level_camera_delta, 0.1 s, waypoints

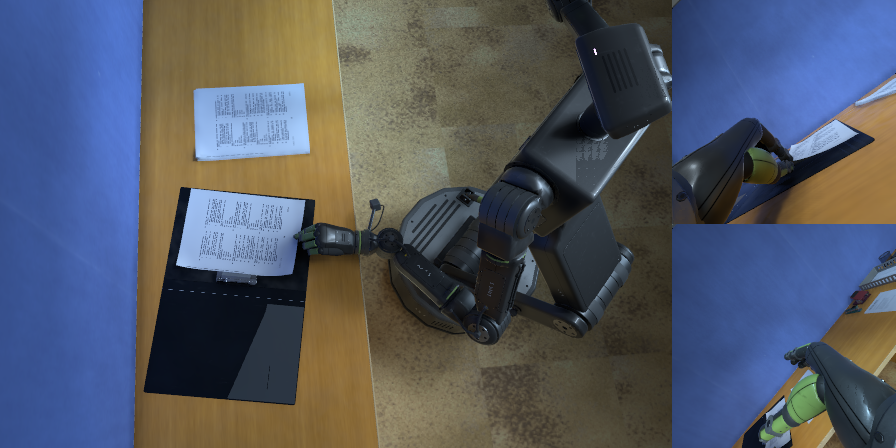R 313 901 859, -64 9 -76, -77 1 64, 96, tips 15 -12 123, 21 106 124, 4 106 125, -13 107 122, -28 104 102. L -14 1337 400, -80 59 1, 59 80 -2, 0, tips 15 -42 125, 19 -51 126, 6 -45 63, -10 -42 57, -22 -41 51. Camera 2112, 5 95 31, 100 -6 0

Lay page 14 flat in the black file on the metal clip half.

R500500500 L500500500500500500500t500509500i497489501m500501506r499501506l501502505
